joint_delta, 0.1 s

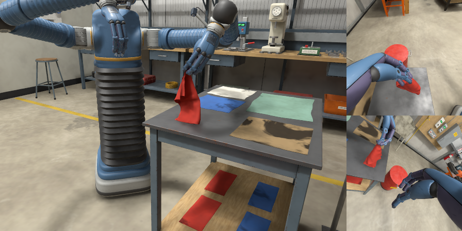R joints 110 32 -82 100 -105 82 -126, 769 -32 1063, -5 -1 -100, 96 26 -5, 42, tips 15 13 144, 23 70 142, 6 70 142, -11 70 137. L joints 101 39 -80 70 110 -75 23, 889 208 1001, -43 -40 -81, -89 36 29, 0, tips 14 -39 144, 23 -46 142, 6 -50 143, -11 -42 137. Torso joints 240. Camera 1753 -79 1141, -91 25 -34, 26 97 2

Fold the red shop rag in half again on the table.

R500500500500500500500501t500500500i500499500m500499500r500500500 Lt502485498i498507497m500507496
